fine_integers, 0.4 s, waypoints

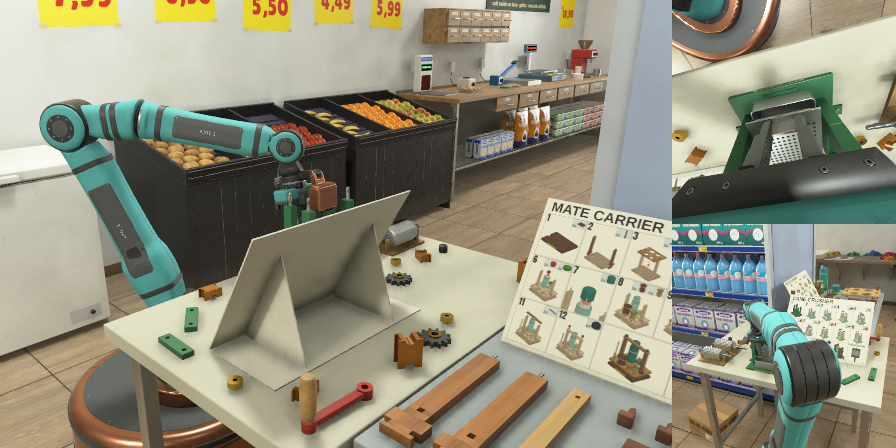R 377 115 911, 22 -5 -98, 26 97 1, 31. Base. Camera 1125 -1079 1401, -46 83 -31, 88 48 0
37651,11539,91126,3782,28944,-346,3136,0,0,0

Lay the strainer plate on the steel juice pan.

37693,11638,90718,3786,28903,-336,2124,0,0,0
